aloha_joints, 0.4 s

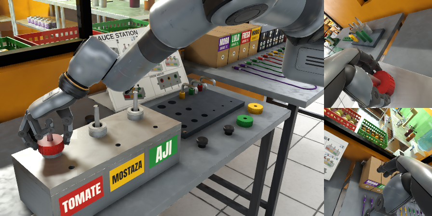R joints 12 79 31 132 74 -113 57, 432 -396 466, -1 0 -100, 90 -43 -1, 96, tips 17 -13 122, 29 106 123, 6 107 125, -18 107 121. L joints 38 107 -72 117 42 -50 101, 499 531 156, 1 2 -100, -66 -75 -2, 48, tips 17 -13 124, 26 -79 125, 6 -78 125, -13 -42 57. Torso joints 688. Base. Camera -67 907 543, 51 -74 -43, -82 -58 3
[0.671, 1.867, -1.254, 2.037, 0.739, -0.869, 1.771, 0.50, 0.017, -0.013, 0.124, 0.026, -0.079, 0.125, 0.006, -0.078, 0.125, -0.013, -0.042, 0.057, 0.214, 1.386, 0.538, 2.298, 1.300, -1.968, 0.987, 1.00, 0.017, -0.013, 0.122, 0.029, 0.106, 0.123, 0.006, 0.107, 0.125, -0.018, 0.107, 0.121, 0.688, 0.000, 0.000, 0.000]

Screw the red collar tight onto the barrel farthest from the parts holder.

[0.617, 1.964, -1.274, 1.982, 0.892, -0.345, 1.148, 0.35, 0.018, -0.028, 0.122, 0.025, -0.069, 0.124, 0.006, -0.069, 0.123, -0.013, -0.042, 0.057, 0.210, 1.381, 0.544, 2.300, 1.297, -1.971, 0.983, 1.00, 0.017, -0.013, 0.122, 0.029, 0.106, 0.124, 0.006, 0.107, 0.125, -0.018, 0.107, 0.121, 0.688, 0.000, 0.000, 0.000]
